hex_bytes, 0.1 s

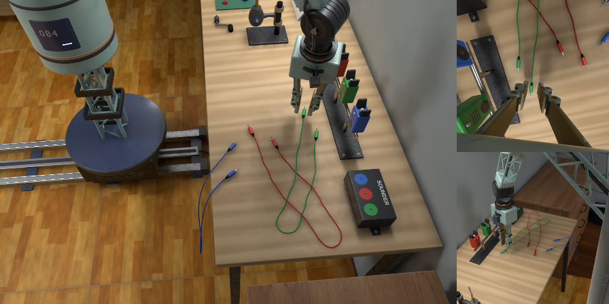R 217 856 753, 3 99 10, -96 0 27, 28. Camera 920, -2 82 57, 100 2 0

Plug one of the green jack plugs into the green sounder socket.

7E17EE8887F77FF7DBD69
